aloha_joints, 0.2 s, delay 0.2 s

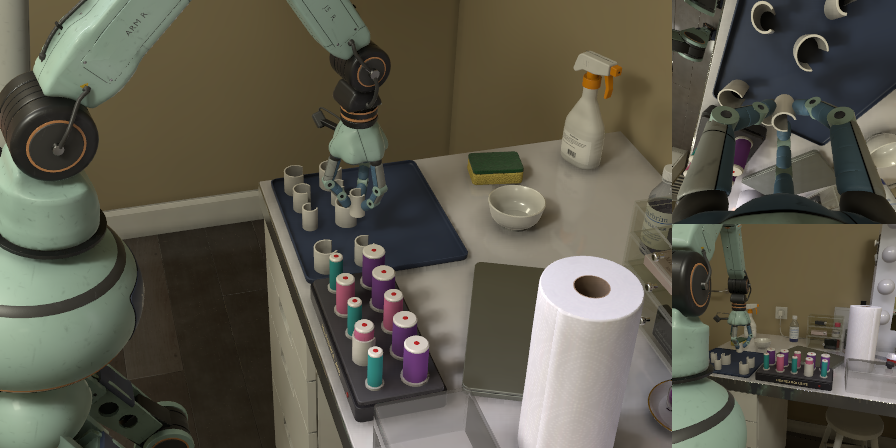R joints -12 31 110 -3 32 12, 438 102 98, 0 0 -100, 100 6 0, 21, tips 0 -18 146, 16 10 146, -16 9 146. Torso joints 271. Base. Camera 88 -1325 1101, 17 79 -58, 98 -22 0
[-0.216, 0.537, 1.917, -0.054, 0.553, 0.202, 0.15, 0.000, -0.018, 0.146, 0.016, 0.010, 0.146, -0.016, 0.009, 0.146, 0.271, 0.000, 0.000, 0.000]

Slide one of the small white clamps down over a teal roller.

[0.000, 0.385, 2.008, 0.000, 0.614, -0.050, 0.05, 0.000, -0.008, 0.142, 0.003, 0.002, 0.140, -0.003, 0.002, 0.140, 0.271, 0.000, 0.000, 0.000]
